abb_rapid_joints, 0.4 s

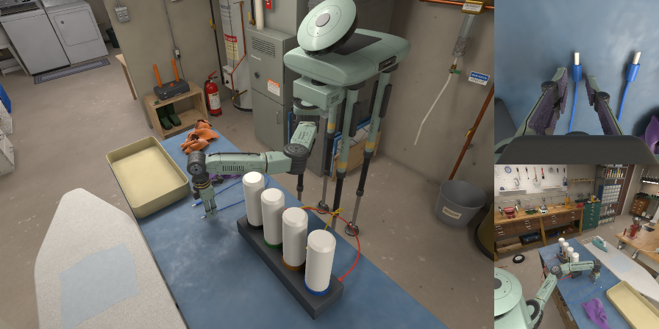R joints -41 98 83 74 -96 -99 -29, 831 45 32, 0 1 -100, -7 -100 -1, 28. Torso joints 603. Base. Camera 1132 824 922, -42 -65 -64, -79 61 -9
MoveAbsJ [-41.4,98.4,83.1,73.7,-95.9,-99.3,-29.0], vmax, fine, tool0;
g_MoveTo 27.7;
Set_torso [602.9];
Set_base [0.0,0.0,0.0];

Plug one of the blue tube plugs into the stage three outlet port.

MoveAbsJ [-41.6,97.2,83.7,74.4,-94.9,-98.2,-29.6], vmax, fine, tool0;
Set_base [0.0,0.2,0.0];
